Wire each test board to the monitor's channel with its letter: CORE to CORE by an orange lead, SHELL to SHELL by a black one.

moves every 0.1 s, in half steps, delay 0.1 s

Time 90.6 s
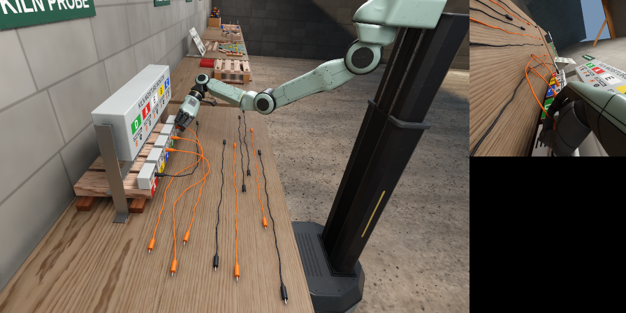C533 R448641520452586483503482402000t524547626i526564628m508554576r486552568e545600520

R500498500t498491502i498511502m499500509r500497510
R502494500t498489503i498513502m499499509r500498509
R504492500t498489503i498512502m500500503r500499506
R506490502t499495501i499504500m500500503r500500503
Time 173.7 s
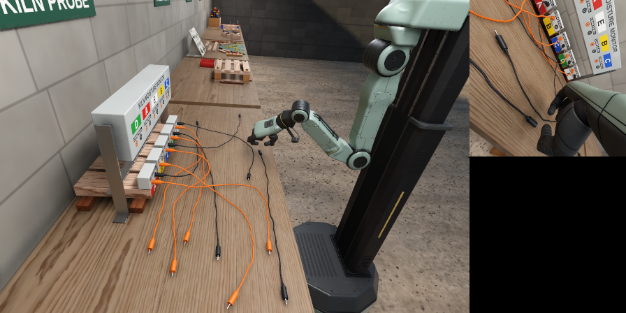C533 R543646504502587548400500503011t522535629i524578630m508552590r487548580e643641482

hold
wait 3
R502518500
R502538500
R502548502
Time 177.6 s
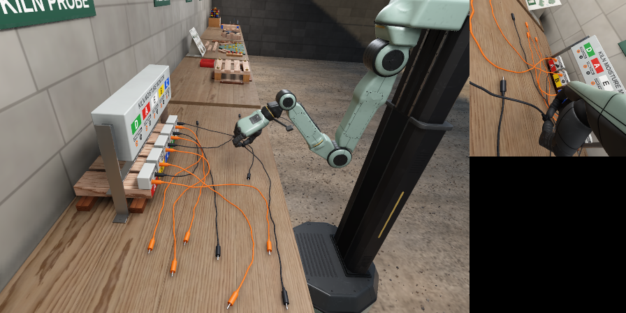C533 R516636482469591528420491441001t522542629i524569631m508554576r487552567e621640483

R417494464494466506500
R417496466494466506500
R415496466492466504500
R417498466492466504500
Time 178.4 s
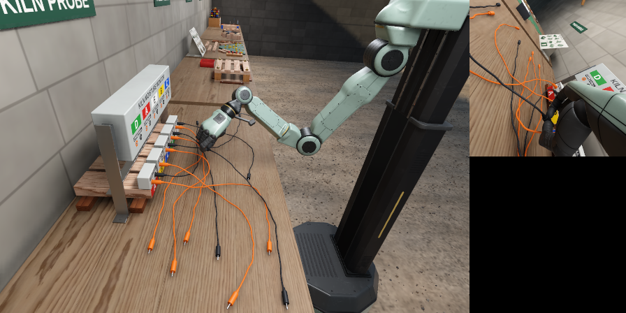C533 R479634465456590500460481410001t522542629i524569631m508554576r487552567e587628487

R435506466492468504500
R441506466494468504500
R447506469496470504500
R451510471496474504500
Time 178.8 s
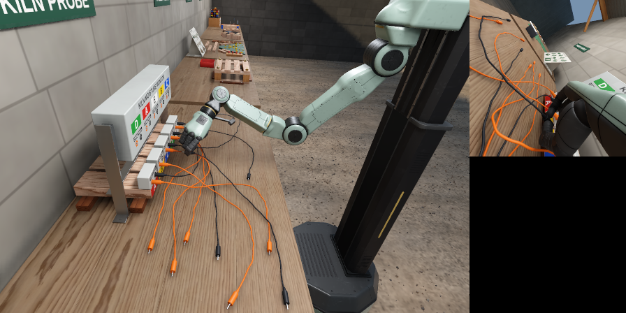C533 R464635457456588485484475404001t522542629i524569631m508554576r487552567e571617488

R457514477496480504500
R464516487498488502500
R472516493498494500500
R480510497
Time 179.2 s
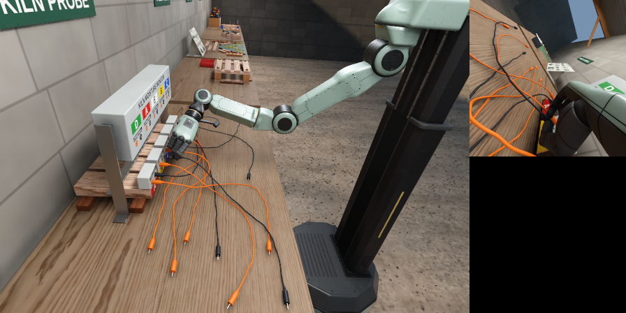C533 R455638452457587476500473404001t522542629i524569631m508554576r487552567e559605489

R488506500
Rt501509496i502491495
R502502500t501506498i501494497m500500499
Rt501504498i501495497
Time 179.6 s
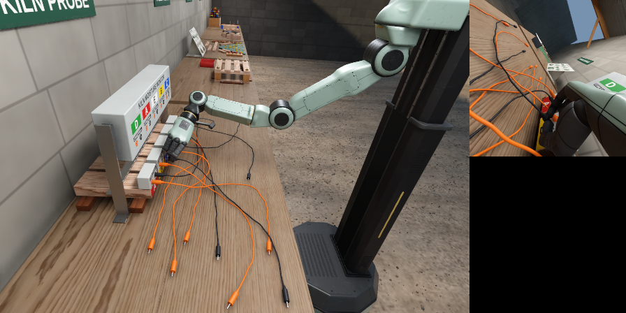C533 R452639452457587474501472404001t522542629i524569631m508554576r487552567e556601489

hold
hold
hold
R500500500
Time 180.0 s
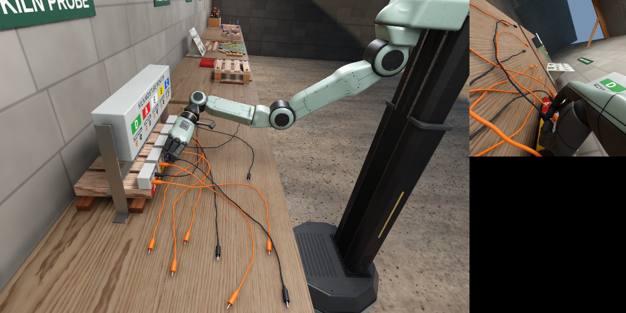C533 R452639452457587475501472404001t523542629i525569631m508554575r487552567e557602489

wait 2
R496500502500502502500t500506497i501494497m500500501
R492500506498504504500
R492500506t500507497i501493497
R490500502
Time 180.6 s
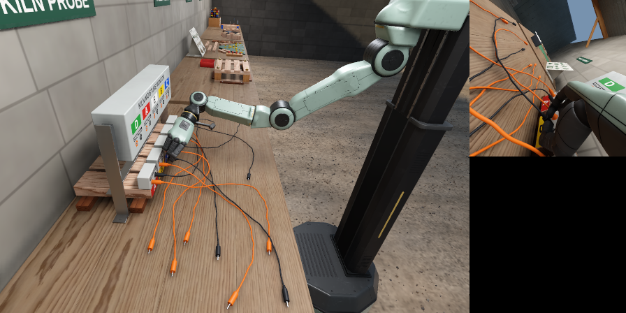C533 R451639453455586475499471404001t522542629i525569631m508554576r487552567e557602489

R490498498
R490498498
R490498500
R490498500
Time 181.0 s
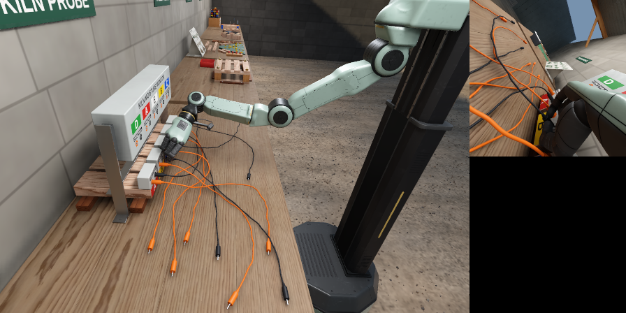C533 R448639452455586474499471404001t522542629i524569631m508554576r487552567e555599489

hold
hold
R498500500t501508496i502492495
Rt501510495i502490494
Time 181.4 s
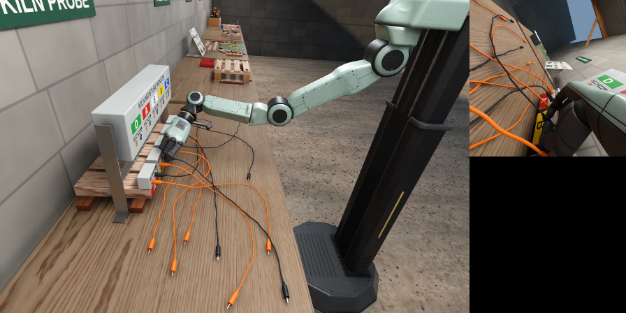C533 R448639452455586475499471404001t522542629i524569631m508554576r487552567e554598489

Rt501511495i502489494
Rt501513494i502488493
Rt502517491i503484490
R498500500t503524486i505478485r499500501
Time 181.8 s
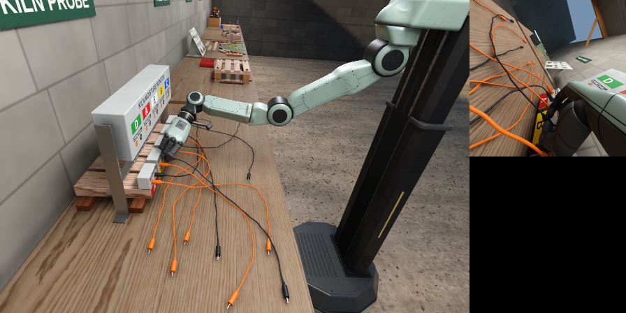C533 R447639452455586475499471404001t523542629i525569631m508554576r487552567e554598489

Rt503525485i505477484
R496498500t503526485i504476484
hold
Ri505476483r500500499
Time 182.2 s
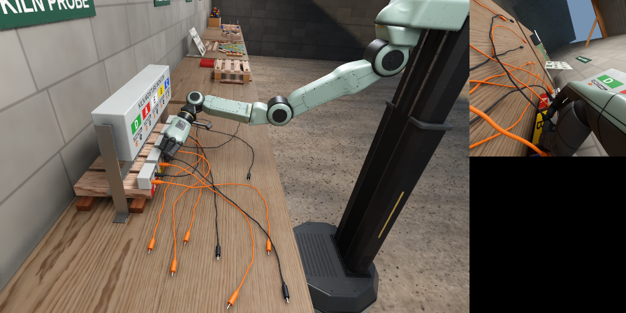C533 R447639452455586475499471404001t523542629i525569631m508554576r486552568e554598489

R496500500
R494500500
R492500500
R492500500
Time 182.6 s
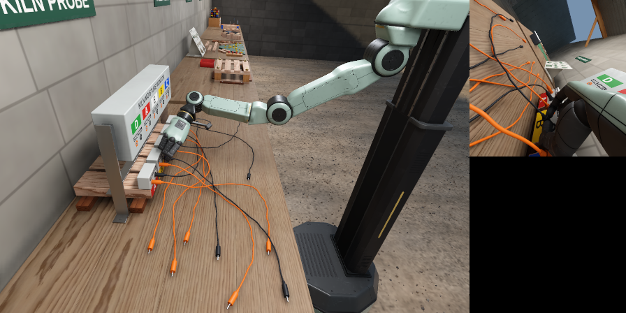C533 R447639453455586475499471404000t522542629i525569631m508554576r486552567e553597489

R492500500
R492500500
hold
hold
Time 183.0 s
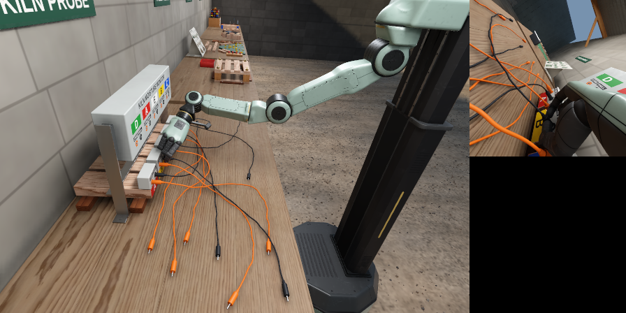C533 R446639453455586474499471404000t523542629i525569631m508554576r486552567e552595489

R492500500t501514493i502487493
Rt499500500i500499500
Rt500499500i500501500
R496504500
R510506498t500498500i500502500
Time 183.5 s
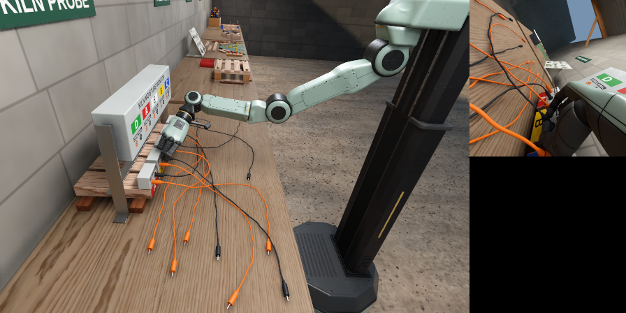C533 R445639452455586474499471404001t523542629i525569631m508554576r486552567e552595489

R526506499t500504498i500496498m500498513r501497512
R530506497t501512495i501489494m500498511r501497510
R526506497t502518491i502483490m500499505r500499505
R514506498m500500496r500500497
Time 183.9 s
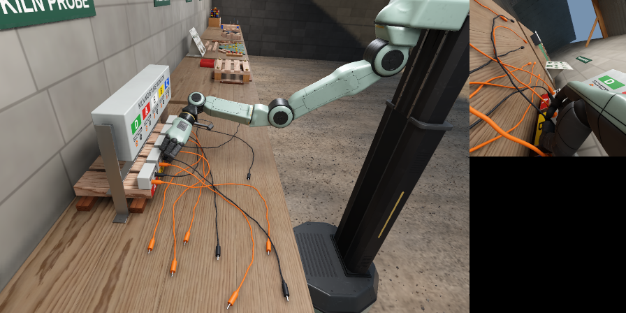C533 R449640452455586475499471404000t522542628i525569631m508552585r487549576e556601489

Rt502511495i500491495m500500496
R500498500500500500500t501509496i495494497m500500496r500501497
R498496498t501511495i495492496m500500496r500501497
R492496498t502514493i500488493r500501497
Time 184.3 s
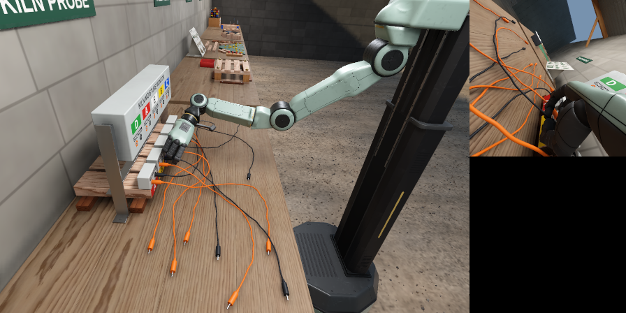C533 R451641452455586475499471404000t522546627i528565629m508552582r487549573e558603489

R486498500t503516491i503485492m500500497r500501497
R484498502t503518490i503484491m500501498r500501497
R480498501t503519490i503483490m500501498r500501498
R476500501m500501498r500501499
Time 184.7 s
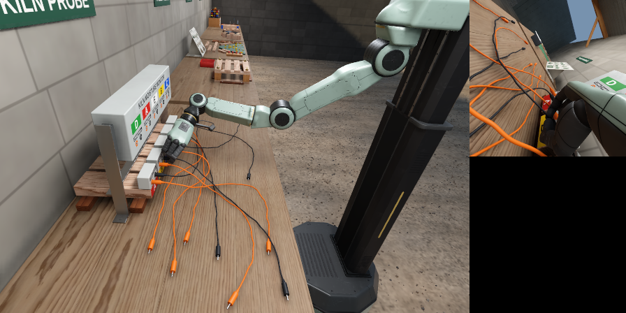C533 R450641452456586475499471404000t523546627i526564628m508552577r486551569e557601489

R474498501m500501499
R474498501
R474496501
hold
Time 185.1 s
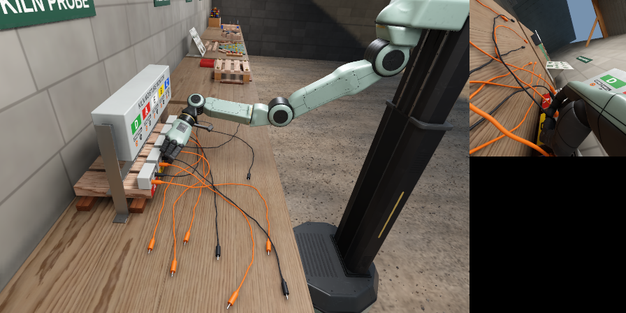C533 R448642452456586474499471404000t524547626i526564628m508554576r486552568e554598489

hold
R482494502t501517492
R488496502t500511495i501490494m500499503r500499502
R494498500t498499501i499503500m500499507r500499506
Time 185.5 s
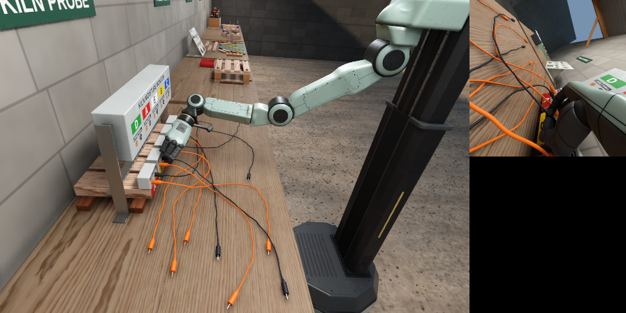C533 R448642452455586475499471404000t524547625i526564628m508554576r486552568e554598489

R500498500t498490503i498511502m499499512r500497511
R502494500t498488503i498513502
R502492500t498488503i498512502r500499506
R504490500t500495501i499509502m500500503r500500502
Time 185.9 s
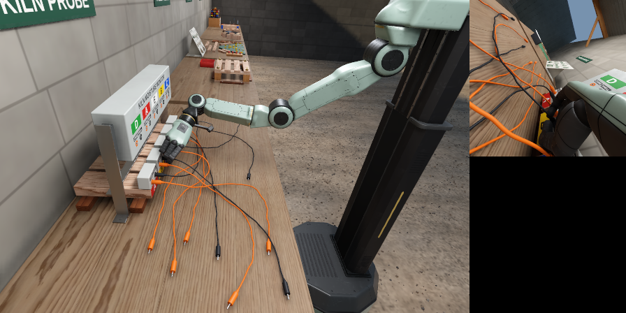C533 R449641452455586475499471404003t523540628i524572629m508552587r487549578e556600489

R506488500i500501501
R510484502500502498500i500498500
R516480502498504498500t500501500
R522476503496508496500
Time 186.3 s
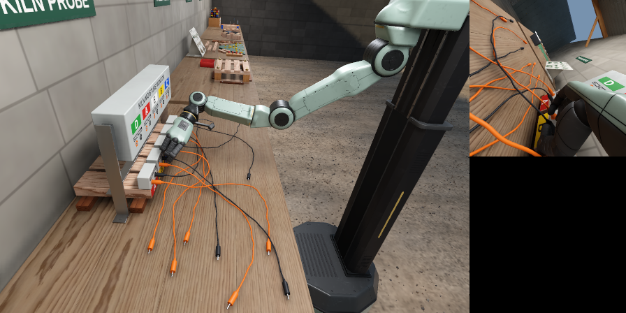C533 R450638452455586475498471404011t522535629i523578631m508552590r487549579e557602489

R526474505494514492500
R532480507490520486500i500499500
R538486507488522484500
R544490507488524484500
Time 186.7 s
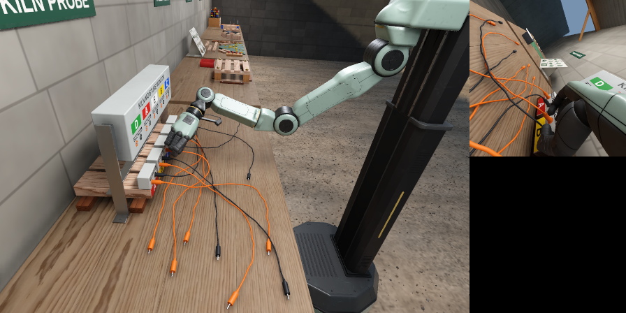C533 R456633453458588476486468406010t522536629i523578631m508552590r486549579e563609489

R548492509488526484500
R554496509488526482500
R558500510488526482500
R562504510488526482500
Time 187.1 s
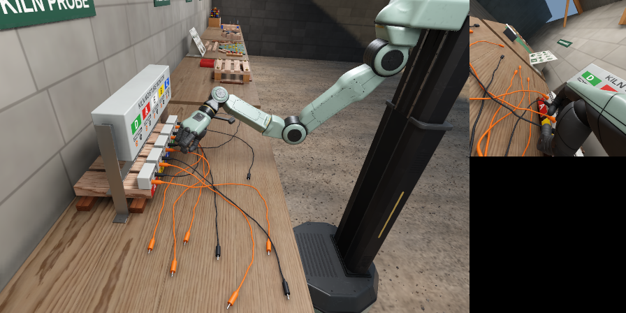C533 R467632455465590475464463414010t522536629i523577631m508552590r487549579e574619489

R564506510488526482500
R566506510488526484500
R570510510488526484500
R570512510488526482500
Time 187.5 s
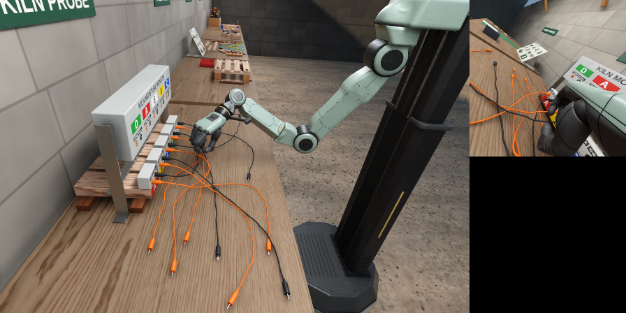C533 R482633457472592474443462428010t522536629i523577631m508552590r487549579e588628488

R570514510488526482500
R568514510488526482500
R568516510488526482500
R566516510488526482500
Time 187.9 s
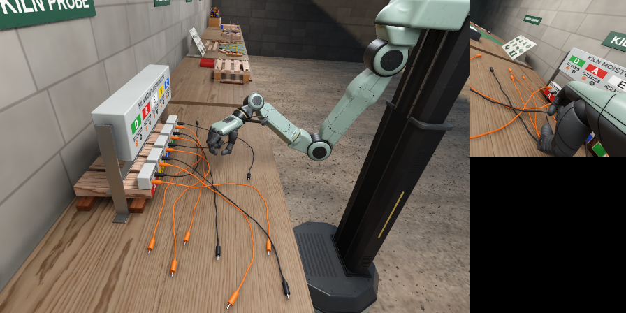C533 R497635459478593470424465445010t522536629i523577631m508552590r487549579e604635486

R564518510488526482500
R560518512488526482500
R558518512488526482500
R552518509488526482500
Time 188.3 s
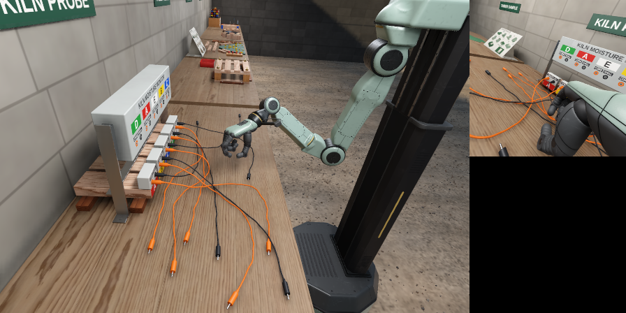C533 R512639461484592466411472465010t522536629i523577631m508552590r487549579e619639485

R548518509490524482500
R542516511490524482500
R534516511488526484500
R526516511488526484500
